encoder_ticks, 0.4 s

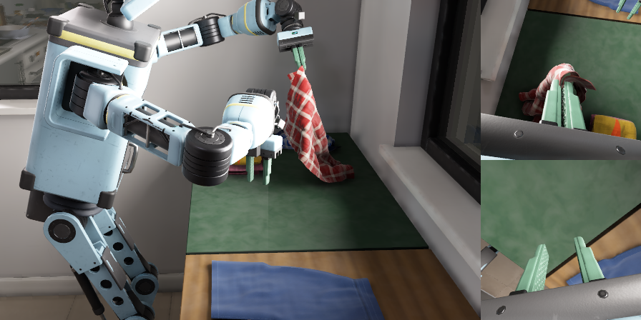R joints 89 42 -76 114 79 -97 11, 425 -177 961, -1 0 -100, 86 -51 -1, 35. L joints 114 42 -78 75 118 -77 -59, 591 178 1182, 13 -63 -76, -98 1 -18, 2. Torso joints 474. Base. Camera 301 -1441 1533, 6 92 -38, 100 -6 0
3064,2526,1186,3346,2946,940,2169,35,3348,2520,1155,2903,3392,1171,1378,2,474,0,0,2048

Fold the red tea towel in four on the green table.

3062,2526,1185,3345,2945,941,2168,35,3358,2495,1213,2912,3452,1186,1420,0,474,0,0,2048
